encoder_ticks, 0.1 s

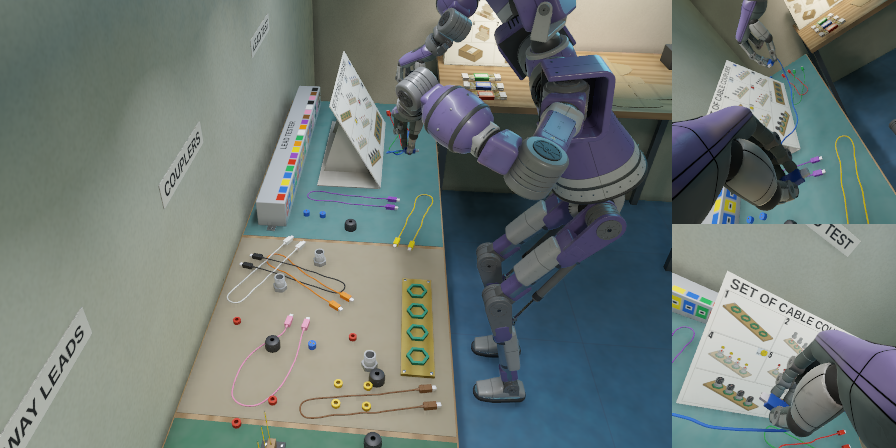R joints -15 147 58 137 82 -77 118, 411 -105 272, 0 0 -100, 94 -34 0, 8, tips 15 34 124, 23 57 125, 6 58 125, -10 43 56. L joints 108 74 -65 114 118 -77 -39, 412 224 273, 0 0 -100, -17 98 0, 8, tips 15 -35 124, 23 -58 126, 6 -58 125, -11 -43 56. Torso joints 427. Base. Camera 457 1456 966, 9 -79 -60, -99 -10 -1
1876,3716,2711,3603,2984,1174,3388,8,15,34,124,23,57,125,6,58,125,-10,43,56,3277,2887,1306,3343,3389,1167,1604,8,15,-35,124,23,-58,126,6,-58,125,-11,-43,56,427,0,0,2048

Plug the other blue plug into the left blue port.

1874,3719,2711,3599,2984,1174,3386,0,17,47,120,22,51,123,6,52,123,-10,43,56,3276,2886,1305,3339,3389,1167,1602,0,17,-49,120,22,-50,123,5,-52,122,-11,-43,56,427,2,1,2048
